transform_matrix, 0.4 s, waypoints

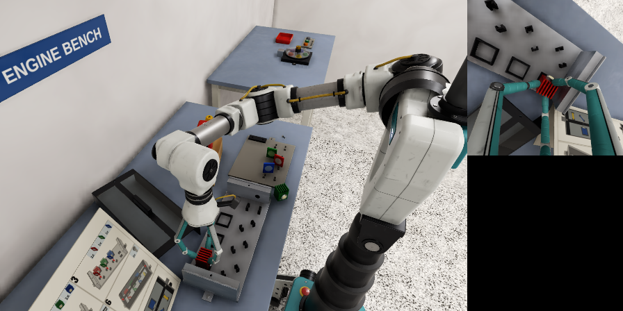R 377 225 49, -6 9 -99, -11 99 9, 29, tips 0 -17 198, 19 12 199, -19 12 199. Base. Camera 148 557 741, 32 -68 -66, -90 -43 2
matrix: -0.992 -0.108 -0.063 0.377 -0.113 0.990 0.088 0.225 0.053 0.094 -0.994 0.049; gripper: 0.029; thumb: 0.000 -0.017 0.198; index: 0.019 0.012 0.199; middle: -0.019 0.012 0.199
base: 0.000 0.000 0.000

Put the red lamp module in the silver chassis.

matrix: -0.992 -0.107 -0.063 0.378 -0.113 0.990 0.088 0.224 0.053 0.094 -0.994 0.048; gripper: 0.015; thumb: 0.000 -0.016 0.198; index: 0.016 0.011 0.198; middle: -0.016 0.011 0.199
